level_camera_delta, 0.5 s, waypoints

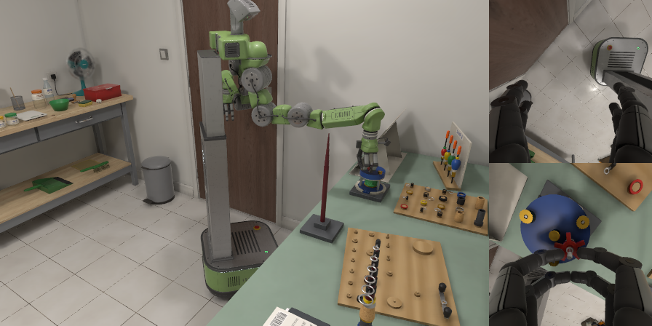R 516 694 1437, 0 100 0, 3 0 -100, 16, tips 18 -16 131, 18 17 132, -18 7 128, -18 -7 128. L -126 696 2303, 0 100 0, 19 0 -98, 126, tips 18 74 147, 18 -74 147, -18 -74 147, -18 74 147. Base. Camera 820, -1 41 91, 100 3 0

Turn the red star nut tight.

R499499500500496500516t500493500i500507499m500514502r500486502 L500500500 B500500500
